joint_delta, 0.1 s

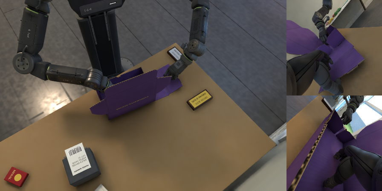R joints 37 39 -67 106 48 -47 -19, 448 -49 14, 21 -3 -98, 26 96 3, 69, tips 10 -3 104, 15 77 106, 3 80 105, -11 81 102, -23 81 90. L joints 32 64 -59 97 111 -45 -80, 430 239 23, 11 -15 -98, -13 98 -16, 30, tips 13 -9 92, 13 -65 92, 5 -36 62, -9 -34 55, -18 -33 50. Torso joints 736. Base. Camera 970 -152 1038, -43 19 -88, 38 92 1

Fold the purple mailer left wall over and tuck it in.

R501492494486496493499499t502502500i503503500m500499500r500499500l500501499 L515506500527542505504491t501491497i500500500m500500500r500500499l501500500 T498 B500500500
